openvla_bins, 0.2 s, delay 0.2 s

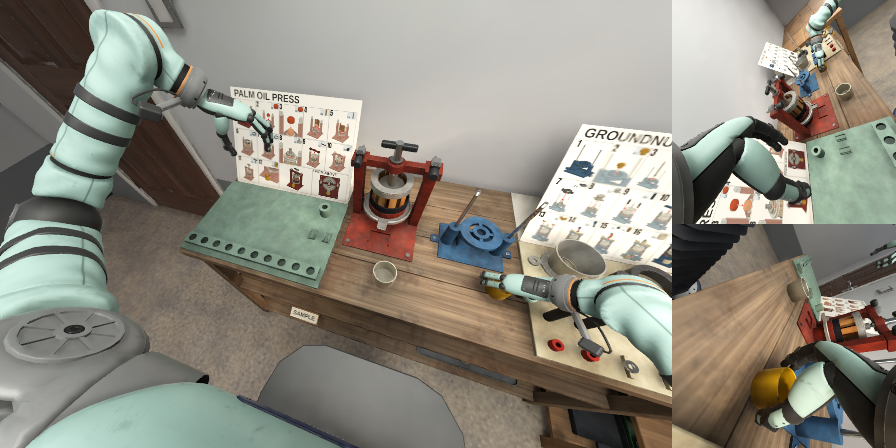R 392 152 529, 21 29 93, -88 -36 31, 62, tips 13 2 104, 18 77 105, 4 77 105. L -178 -157 462, 5 58 82, -98 20 -8, 56, tips 13 -5 104, 17 -73 106, 3 -74 105. Base. Head 18 46. Camera 569, -5 -58 -81

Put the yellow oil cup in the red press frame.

128 128 128 128 128 128 158 128 129 128 128 126 128 128 126 128 128 128 128 128 128 128 176 128 128 128 128 128 128 128 128 128 128 128 128 128 128
